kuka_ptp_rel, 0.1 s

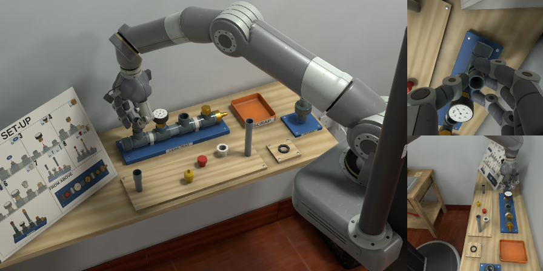R joints -17 65 -3 58 -15 67 -9, 753 186 117, 0 0 -100, 100 7 0, 22, tips 0 -21 175, 30 7 175, 0 24 178, -30 6 175. Torso joints 874. Base. Camera -484 941 1395, 56 -46 -68, -64 -77 -1

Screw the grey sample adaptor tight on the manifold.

PTP_REL {A1 -1.30, A2 -0.01, A3 -2.53, A4 0.32, A5 2.58, A6 -0.18, A7 10.91}
GRIP(7.1)
SET_thumb({thumb_x 0.0, thumb_y -0.9, thumb_z 0.5})
SET_index({index_x 0.0, index_y 0.9, index_z 1.0})
SET_ring({ring_x 0.0, ring_y 0.9, ring_z 1.1})
